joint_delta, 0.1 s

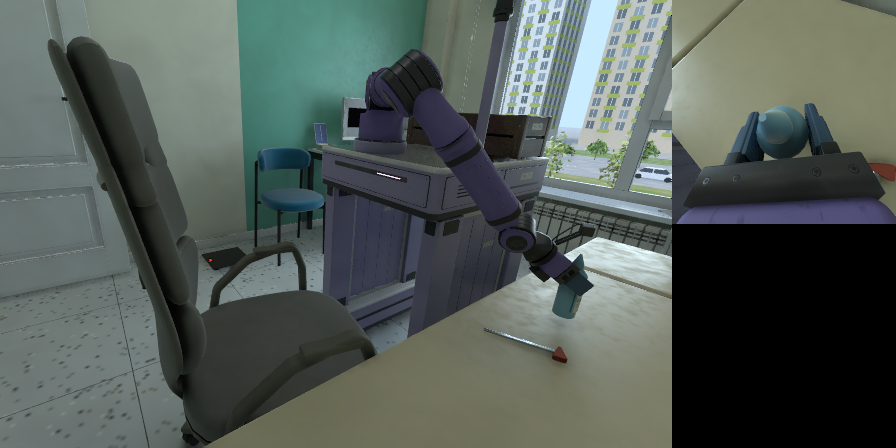R joints -49 87 42 96 121 15 -27, 210 609 729, -57 59 -57, 71 70 1, 49. Camera 1093 815 1086, -58 -75 -33, -80 60 5

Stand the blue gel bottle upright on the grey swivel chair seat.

R501479501515508500506497
